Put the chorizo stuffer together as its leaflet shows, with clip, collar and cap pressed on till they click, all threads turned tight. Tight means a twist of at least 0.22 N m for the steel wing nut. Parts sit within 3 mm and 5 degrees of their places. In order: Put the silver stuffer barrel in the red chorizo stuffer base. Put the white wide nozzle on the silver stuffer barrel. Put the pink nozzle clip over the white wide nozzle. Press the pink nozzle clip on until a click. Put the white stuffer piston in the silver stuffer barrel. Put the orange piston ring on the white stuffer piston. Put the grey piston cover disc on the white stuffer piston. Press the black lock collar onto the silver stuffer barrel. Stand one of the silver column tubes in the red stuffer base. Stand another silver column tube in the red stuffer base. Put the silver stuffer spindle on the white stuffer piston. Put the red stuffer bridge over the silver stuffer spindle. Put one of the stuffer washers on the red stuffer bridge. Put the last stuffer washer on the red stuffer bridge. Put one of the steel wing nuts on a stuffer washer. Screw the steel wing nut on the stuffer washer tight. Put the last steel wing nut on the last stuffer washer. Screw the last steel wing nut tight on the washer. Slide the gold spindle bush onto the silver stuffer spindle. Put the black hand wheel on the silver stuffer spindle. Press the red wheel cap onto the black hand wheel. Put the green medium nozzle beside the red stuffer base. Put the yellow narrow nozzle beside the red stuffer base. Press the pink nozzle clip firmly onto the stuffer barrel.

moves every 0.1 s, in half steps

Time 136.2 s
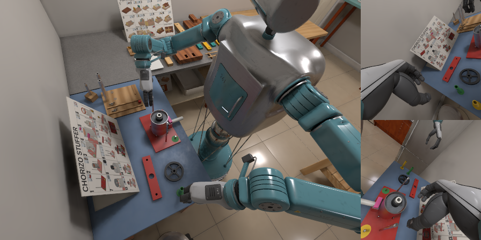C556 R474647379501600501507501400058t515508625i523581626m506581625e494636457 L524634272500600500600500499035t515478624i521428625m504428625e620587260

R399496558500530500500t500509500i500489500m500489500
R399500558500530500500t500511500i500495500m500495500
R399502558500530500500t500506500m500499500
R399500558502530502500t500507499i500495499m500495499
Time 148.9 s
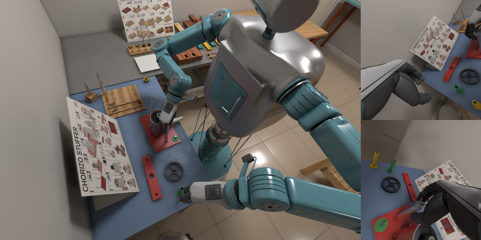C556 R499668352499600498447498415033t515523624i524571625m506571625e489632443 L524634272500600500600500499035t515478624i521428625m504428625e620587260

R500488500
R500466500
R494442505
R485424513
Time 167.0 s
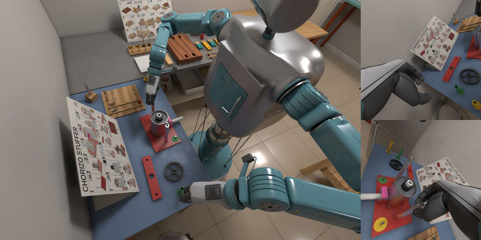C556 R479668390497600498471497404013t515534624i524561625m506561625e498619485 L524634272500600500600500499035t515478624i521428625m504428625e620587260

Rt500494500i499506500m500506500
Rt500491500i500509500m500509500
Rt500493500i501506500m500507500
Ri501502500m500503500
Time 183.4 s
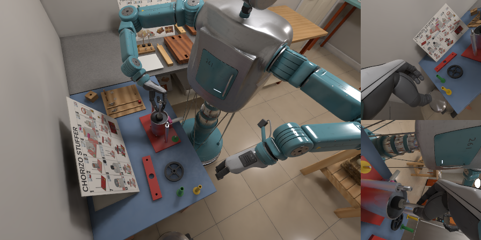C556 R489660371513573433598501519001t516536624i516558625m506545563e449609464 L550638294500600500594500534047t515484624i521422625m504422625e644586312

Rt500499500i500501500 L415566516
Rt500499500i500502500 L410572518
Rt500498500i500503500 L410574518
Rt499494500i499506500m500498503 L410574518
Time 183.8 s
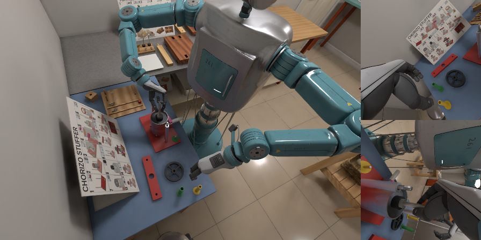C556 R489660371512573433598501519004t516534624i516561625m506545563e449609464 L532653297500600500594500534059t515490624i521416625m504416625e625586305

R501498503t499494500m500498505 L408574517e395520484
R498484514m500499508 L408572517
R491470529500504500500i500502500 L409572515
R479458541505518498500t500499500m500500504 L410572518
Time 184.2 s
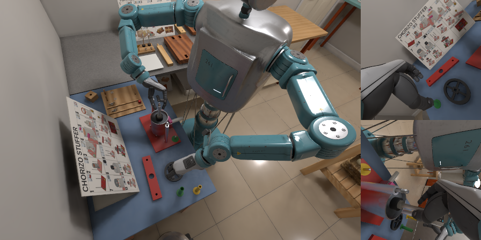C556 R488657374512573433598501518011t515528624i515566625m506543570e449607468 L513668300500600501594499534059t515490624i521416625m504416625e603592303

R467456546513536495500m500500502e502458567 L410574518
R458464542519550493500m500500502e505456569 L409574515
R455474534521558492500e509464562 L410572513
R453478529522562490500m500501502e510468553 L418566515
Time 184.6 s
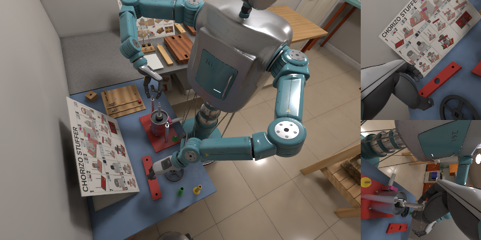C556 R481651382496579439599497490012t515528624i516567625m506543573e450599481 L496682304500600501594499534059t515490624i521416625m504416625e582602308

R452478528522562490500e511470547 L431558512499498502500
R452478528520562490500e513476539 L455544506
R452478528519564487500e513480537 L478532501
R450478527518564484500e513480535 L494522499
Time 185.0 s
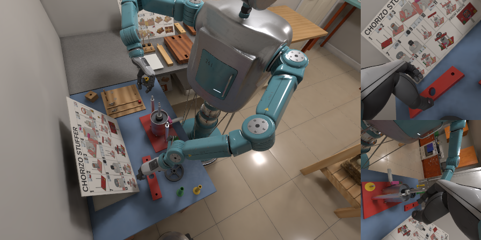C556 R469646390477589461581495442012t515528624i516567625m506544574e452593490 L484694306500600501594500535059t515490624i521416625m504416625e570610315

R448478526517564483500 L498514499
R447478528515562483500
R447478528513562482500
R444480529510564478500 L501500498
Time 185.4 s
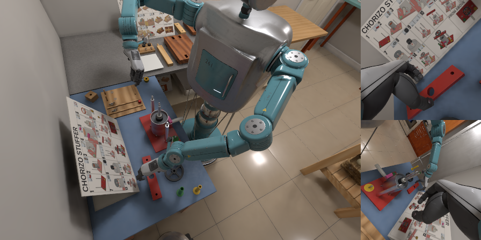C556 R457642396476595482547495412012t515528624i516567625m506544574e455591496 L484695306500600500594500535059t515490624i521416625m504416625e570612316

R444480529508564477500
R444480529507562477500
R444478529506562478500
R447480528504560478500
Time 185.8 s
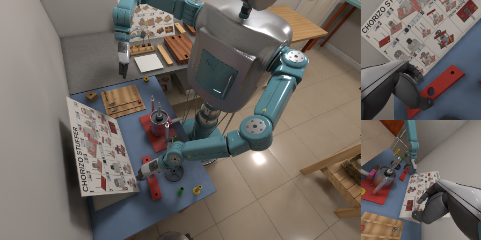C556 R446637403487599495502496400012t515528624i516567625m506544574e457591501 L484695306500600500594500535059t515490624i521416625m504416625e570612316

R450482527503558479500
R459486521503546484500
R471490515503532488500
R486494507503516495500
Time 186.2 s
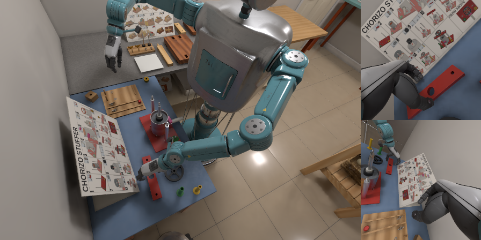C556 R438634408499600500469499405012t515528624i516567625m506544574e458590502 L484695306500600500594500535059t515490624i521416625m504416625e570612316

R496498503
R500500500500500500500
hold
hold
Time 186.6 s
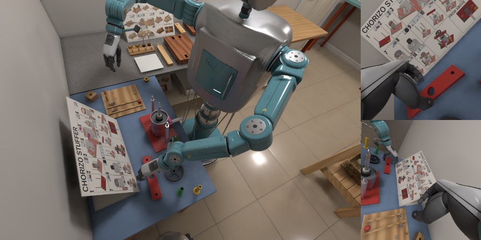C556 R437634408500600500466500406012t515528624i516567625m506544574e458590502 L484695306500600500594500535059t515490624i521416625m504416625e570612316

L500524500
L500546500
L500548500499500497500
L500534500
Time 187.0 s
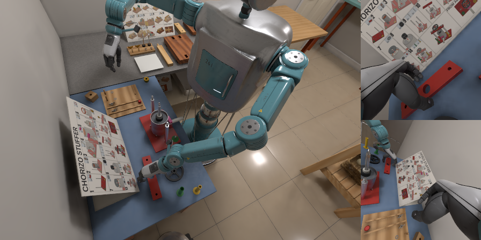C556 R437634408500600500466500406012t515528624i516567625m506544574e458590502 L484702306500600500594500535059t515490624i521416625m504416625e568616319

L499524502
L499514502
L500508500
hold
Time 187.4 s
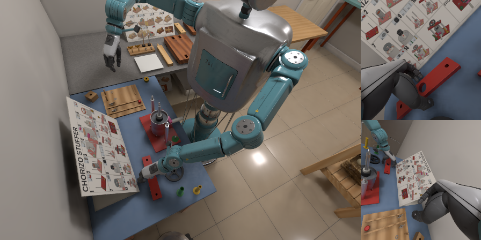C556 R437634408500600500466500406012t515528624i516567625m506544574e458590502 L484706306501600500594499535059t515490624i521416625m504416625e567619321

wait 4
L501502498
hold
hold
Lt500496500i500503500m500502500
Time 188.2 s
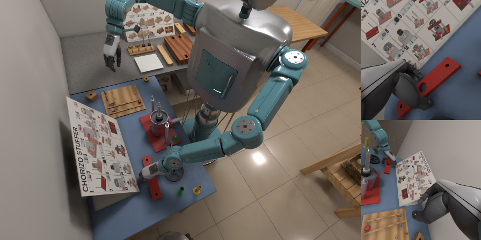C556 R437634408500600500466500406012t515528624i516567625m506544574e458590502 L484706306501600500594500535059t515490624i521416625m504416625e567619321

Lt500490500i500509500m500508500
Lt500487500i500513500m500512500
Lt500489500i500512500m500512500
Lt500490500i500512500m500511500
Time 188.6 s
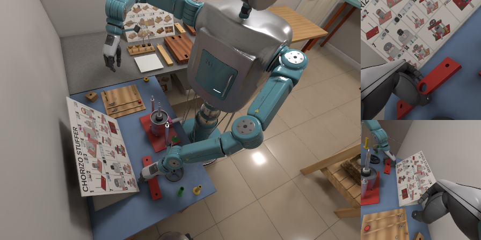C556 R437634408500600500466500406012t515528624i516567625m506544574e458590502 L484706305500600500594500535039t515480624i521426625m504426625e567619321

Lt501494499i500503499m500500499
Lt502480495i500511497m500504498
Lt503467489i499519494m500508496
L500498500t503467489i499521494m500510497
L500478500t503466488i499524493m501514496e502478490
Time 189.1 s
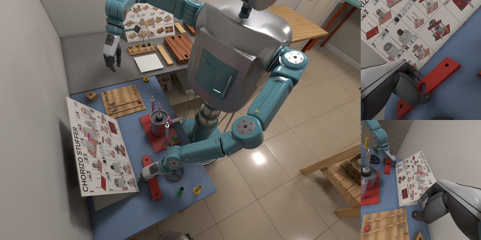C556 R437634408500600500466500406012t515528624i516567625m506544574e458590502 L484706306501600500594499535036t515478624i520427625m504427625e567619320

L501452503e509462480
L499420513e519444469
L501400522e522434466
L502388529e523428469
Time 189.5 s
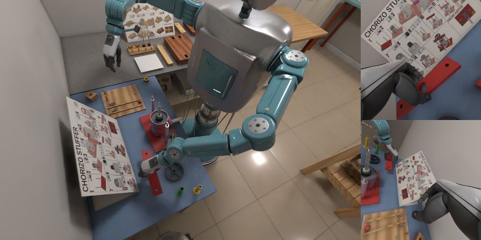C556 R437634408500600500466500406012t515528624i516567625m506544574e458590502 L484689308501600499594500535036t515478624i520428625m504427625e571609315

L501384531500498500500e523428475
L503384532e517430482
L503384532500498500500e515430487
L501382531e512430493
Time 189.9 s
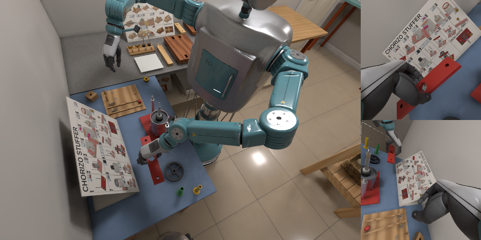C556 R437634408500600500466500406012t515528624i516567625m506544574e458590502 L485668314500600499593500536036t515478624i520428625m504427625e575594311

L502384534503498499500e510430498
L502388538
L503396550500498500500
L505426575500496500500
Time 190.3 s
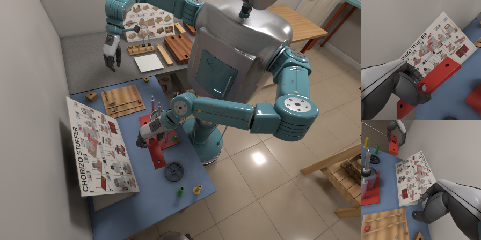C556 R437634408500600500466500406012t515528624i516567625m506544574e458590502 L485644324500600500592500538036t515478624i520428625m504427625e577581311

L507456598500494500500
L507478612501494498500e461472526
L507488616500494500500e453474533
L509492617500494500500e449478538
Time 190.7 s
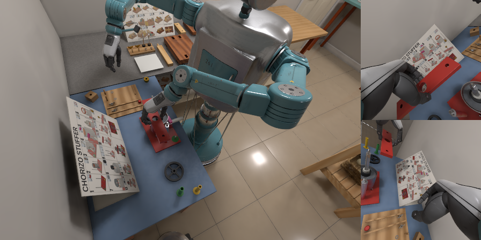C556 R437634408500600500466500406012t515528624i516567625m506544574e458590502 L487640347500600500591500542036t515478624i520428625m504427625e570575316

L510494615500494500500e444484544
L508494605501494498500e445488547
L507498589501494498500e455492541
L503504559e466502530
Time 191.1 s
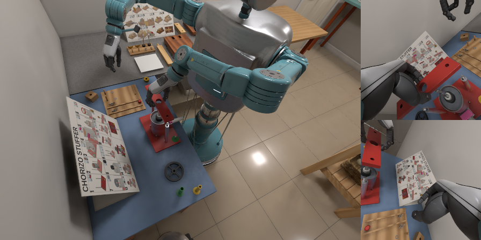C556 R437634408500600500466500406012t515528624i516567625m506544574e458590502 L489639368501600500589500546036t515478624i520428625m504427625e559573325

L503508532e480502519
L503512512
L502510505
L499504502
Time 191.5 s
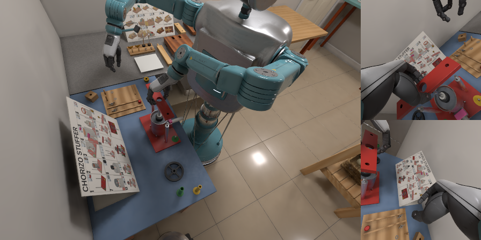C556 R437634408500600500466500406012t515528624i516567625m506544574e458590502 L489642371501600500589499546036t515478624i520428625m504427625e556574327

hold
hold
L501514498
L501530498
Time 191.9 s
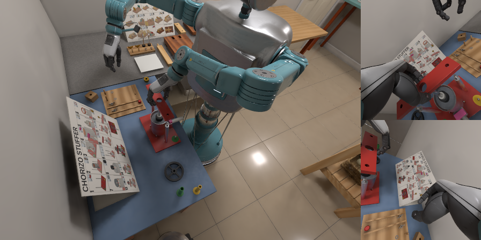C556 R437634408500600500466500406012t515528624i516567625m506544574e458590502 L489644371501600500589499546036t515478624i520428625m504427625e556575327

L500540500
L500540500
L502532501
L502524501
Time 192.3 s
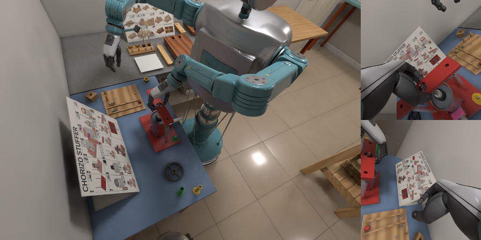C556 R437634408500600500466500406012t515528624i516567625m506544574e458590502 L489652371501600500589499546036t515478624i520428625m504427625e554580327

L500514500
L500508500
hold
hold
L500498500
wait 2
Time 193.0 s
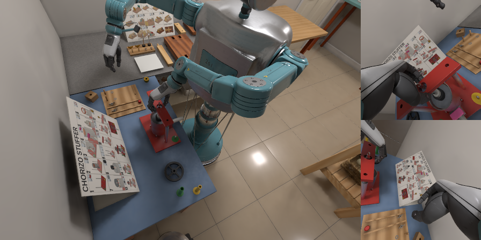C556 R437634408500600500466500406012t515528624i516567625m506544574e458590502 L489653371501600500589499546036t515478624i520428625m504427625e554581327

L500500500500498500500
L500504500
L500506500
L500504500
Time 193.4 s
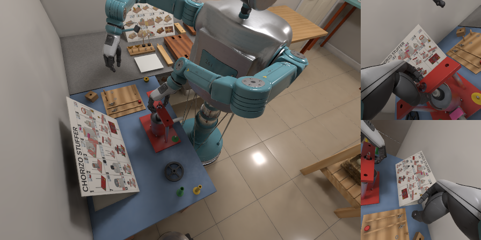C556 R437634408500600500466500406012t515528624i516567625m506544574e458590502 L489655371501600500588499547036t515478624i520428625m504427625e554582327

L500504500
L500504500e499498502
L500504500e499496502
L500502500
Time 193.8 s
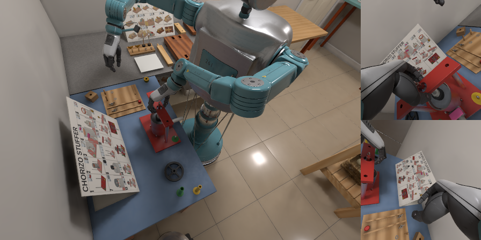C556 R437634408500600500466500406012t515528624i516567625m506544574e458590502 L489656371501600500588499547036t515478624i520428625m504427625e553582328

L500504500
L500506500
L500506500
hold
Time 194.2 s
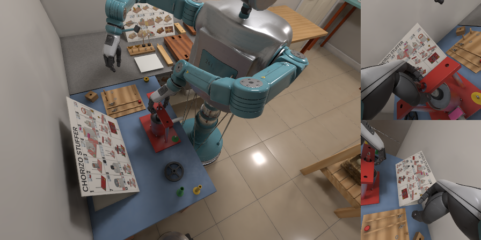C556 R437634408500600500466500406012t515528624i516567625m506544574e458590502 L489657371501600500588499547036t515478624i520428625m504427625e553583328

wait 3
Lt502465487i500523493m500513496
L499498502
hold
hold
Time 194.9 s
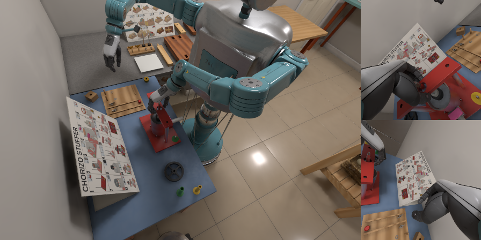C556 R437634408500600500466500406012t515528624i516567625m506544574e458590502 L489657371501600500588499547036t514478624i521428625m504427625e553583328

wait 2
L502502501
L502504501
L500506500
L500504500
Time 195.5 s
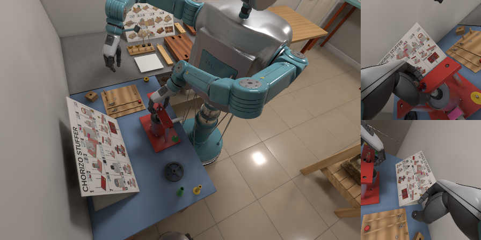C556 R437634408500600500466500406012t515528624i516567625m506544574e458590502 L489658371501600500588499547036t514478624i521428625m504427625e553584328

L500504500
L500504500
L500508500
L500510500
